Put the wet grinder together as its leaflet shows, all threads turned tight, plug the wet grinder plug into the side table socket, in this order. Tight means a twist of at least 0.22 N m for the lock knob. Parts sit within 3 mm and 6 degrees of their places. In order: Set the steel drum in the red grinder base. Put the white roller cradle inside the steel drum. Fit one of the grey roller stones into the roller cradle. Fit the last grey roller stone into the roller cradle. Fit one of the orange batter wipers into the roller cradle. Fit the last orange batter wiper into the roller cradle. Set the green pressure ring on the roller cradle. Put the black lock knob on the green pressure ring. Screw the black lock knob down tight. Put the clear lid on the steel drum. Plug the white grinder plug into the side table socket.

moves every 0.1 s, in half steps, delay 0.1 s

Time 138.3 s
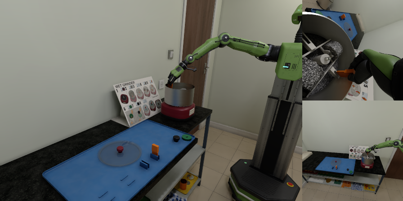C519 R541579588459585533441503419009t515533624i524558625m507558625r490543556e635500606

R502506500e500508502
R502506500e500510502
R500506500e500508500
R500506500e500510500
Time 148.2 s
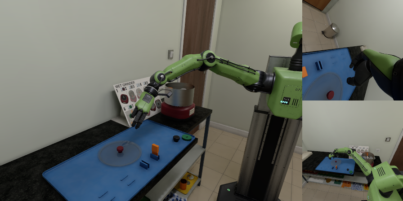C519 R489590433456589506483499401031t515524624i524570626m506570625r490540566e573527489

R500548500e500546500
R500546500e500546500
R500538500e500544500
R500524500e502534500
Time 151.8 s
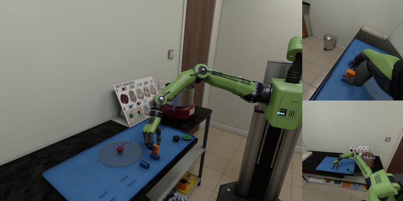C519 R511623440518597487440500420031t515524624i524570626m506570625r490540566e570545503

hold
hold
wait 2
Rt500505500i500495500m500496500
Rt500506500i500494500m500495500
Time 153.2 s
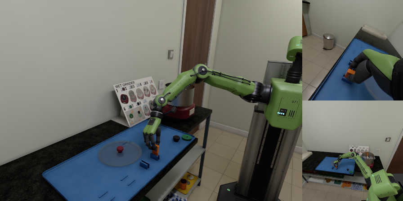C519 R511623440517598487440500420011t515532625i525558627m506559626r490540566e570545503

Rt501514496i498494498m500497498r500500497
Rt501516496i498493498m500495498
Rt501514496i498492497r500500497
Rm499494497r500500497
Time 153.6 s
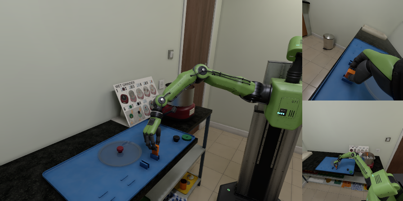C519 R511623440517598487440500420010t515534624i524558626m507559625r490540563e570545503

hold
Rr500500497
hold
Rr500501497
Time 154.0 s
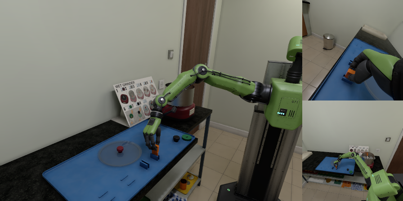C519 R511623440517598487440500420009t515534624i524558626m506558625r490540560e570545503

hold
R500496500
R500488500498500498500r500501499
R500480500498500496500
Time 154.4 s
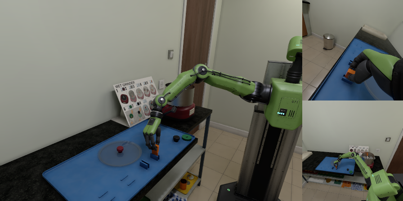C519 R511623440517598487440500420009t515534624i524558626m506558625r490541557e570545503

R500478502497500494500
R500460498495498495500r500501499
R501426494493496491500
R506400485493490493500
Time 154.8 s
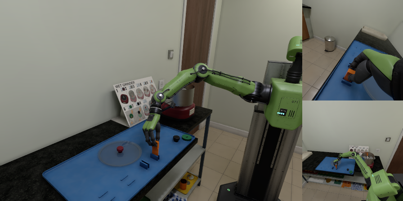C519 R511616440521596484440500420009t515534624i524558626m506558625r490543556e570544504

R515392476496484497500
R523394471500482500500
R525396473500482500500
R529396476500484500500
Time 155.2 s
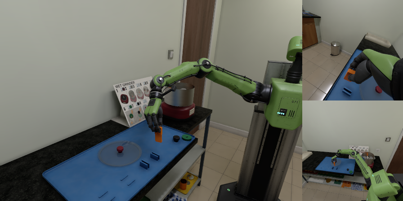C519 R514594435525595484449499414009t515534624i524557626m506558625r490543556e573537501

R532396480500484502500
R532394482500486502500
R534396482502488504500
R534396484502490504500
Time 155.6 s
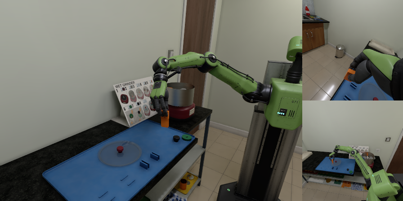C519 R520575431525596487458499409009t515534624i524557626m506558625r490543556e577528497

R536396483503490506500
R531420488503492506500
R517460494
hold
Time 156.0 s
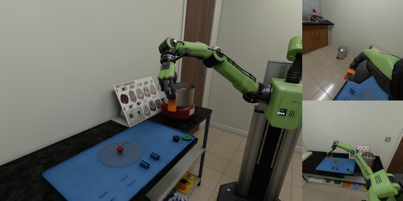C519 R527554428522597491465499406009t515534624i524557626m506558625r490543556e583521493

hold
hold
hold
B498500499
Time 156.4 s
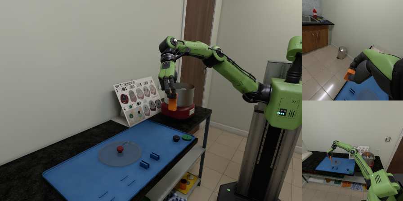C519 R527554428522597491465499406009t515534624i524557626m506558625r490543556e583520492

B491500495
B481500490
B470500483
B460501477
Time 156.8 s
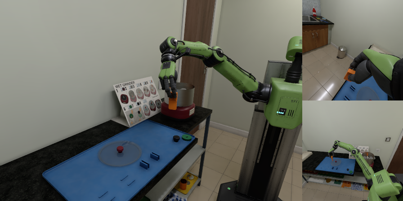C519 R528554434522597491463500407009t515534624i524557626m506558625r490543556e585520497

R501496506 B451501472
B444502470
B438502468
R502496504498500500500 B434502465
